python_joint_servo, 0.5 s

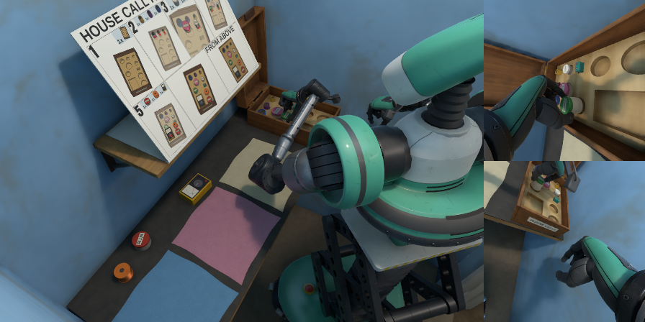R joints 5 20 -16 144 10 -97 6, 385 -149 120, 5 -13 -99, 94 35 0, 11, tips 15 28 125, 15 66 126, 6 43 74, -10 40 66, -21 39 60. L joints 42 20 -44 101 -1 -93 30, 554 124 78, 3 37 -93, -100 6 -1, 21, tips 15 -22 124, 16 -71 125, 6 -44 63, -10 -42 56, -22 -42 51. Torso joints 234. Base. Camera -332 497 912, 64 -14 -76, -24 -97 -3
right.servo_j([0.086, 0.351, -0.276, 2.513, 0.170, -1.701, 0.097])
right.gripper.move(0.011)
right.move_thumb(0.015, 0.028, 0.125)
right.move_index(0.015, 0.066, 0.126)
right.move_middle(0.006, 0.043, 0.074)
right.move_ring(-0.010, 0.040, 0.066)
right.move_little(-0.021, 0.039, 0.060)
left.servo_j([0.732, 0.341, -0.775, 1.762, -0.020, -1.632, 0.522])
left.gripper.move(0.021)
left.move_thumb(0.015, -0.022, 0.124)
left.move_index(0.016, -0.071, 0.125)
left.move_middle(0.006, -0.044, 0.063)
left.move_ring(-0.010, -0.042, 0.056)
left.move_little(-0.022, -0.042, 0.051)
torso.move(0.234)
base.move(0.000, 0.000, 0.000)

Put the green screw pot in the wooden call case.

right.move_index(0.015, 0.065, 0.126)
right.move_middle(0.006, 0.044, 0.074)
right.move_ring(-0.010, 0.040, 0.065)
left.servo_j([0.723, 0.341, -0.779, 1.762, -0.027, -1.624, 0.529])
left.gripper.move(0.005)
left.move_thumb(0.016, -0.039, 0.120)
left.move_index(0.017, -0.054, 0.121)
left.move_middle(0.006, -0.045, 0.063)
left.move_ring(-0.011, -0.042, 0.057)
